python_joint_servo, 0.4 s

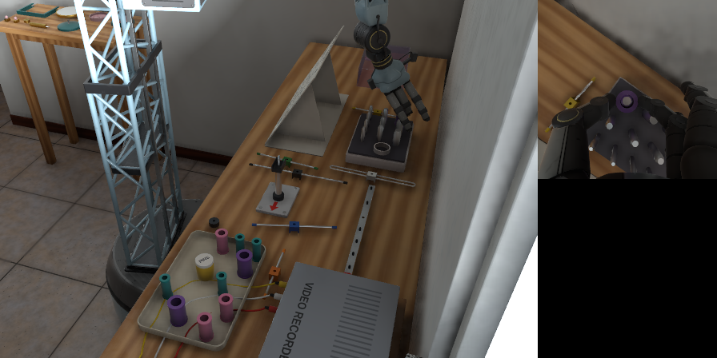R joints -5 66 -3 107 -20 -22 94, 758 66 113, 46 13 -88, 35 -94 4, 34, tips 0 -30 175, 30 95 176, 0 27 178, -30 95 176. Torso joints 804. Camera 499 -1423 937, -9 79 -61, 99 11 0
arm.servo_j([-0.094, 1.150, -0.046, 1.870, -0.349, -0.387, 1.649])
arm.gripper.move(0.034)
arm.move_thumb(0.000, -0.030, 0.175)
arm.move_index(0.030, 0.095, 0.176)
arm.move_middle(0.000, 0.027, 0.178)
arm.move_ring(-0.030, 0.095, 0.176)
torso.move(0.804)

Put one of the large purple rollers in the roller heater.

arm.servo_j([-0.090, 1.091, -0.063, 1.933, -0.343, -0.393, 1.672])
arm.gripper.move(0.042)
arm.move_thumb(0.000, -0.036, 0.175)
arm.move_index(0.030, 0.097, 0.175)
arm.move_middle(0.000, 0.032, 0.178)
arm.move_ring(-0.030, 0.097, 0.175)
